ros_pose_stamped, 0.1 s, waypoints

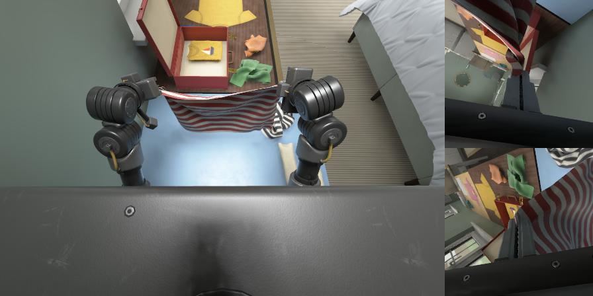R 514 -189 1182, 77 3 -64, -64 4 -77, 2. L 522 222 1181, 82 -5 -57, -9 97 -22, 2. Base. Head 0 66. Camera 110 0 1618, 41 0 -91, 0 -100 0
right_pose: {position: {x: 0.5140, y: -0.1890, z: 1.1819}, orientation: {x: -0.633, y: 0.648, z: -0.282, w: 0.315}}
right_gripper: {position: 0.0020}
left_pose: {position: {x: 0.5219, y: 0.2217, z: 1.1807}, orientation: {x: -0.093, y: 0.880, z: -0.078, w: 0.459}}
left_gripper: {position: 0.0016}
base: {forward: 0.0000, left: 0.0000, turn_left: 0.000}
head: {pan: -0.002, tilt: 1.153}

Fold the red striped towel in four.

right_pose: {position: {x: 0.5141, y: -0.1895, z: 1.1819}, orientation: {x: -0.633, y: 0.648, z: -0.283, w: 0.316}}
right_gripper: {position: 0.0000}
left_pose: {position: {x: 0.5222, y: 0.2235, z: 1.1801}, orientation: {x: -0.221, y: 0.857, z: -0.145, w: 0.442}}
left_gripper: {position: 0.0000}
base: {forward: -0.0001, left: 0.0000, turn_left: 0.000}
head: {pan: -0.016, tilt: 1.152}
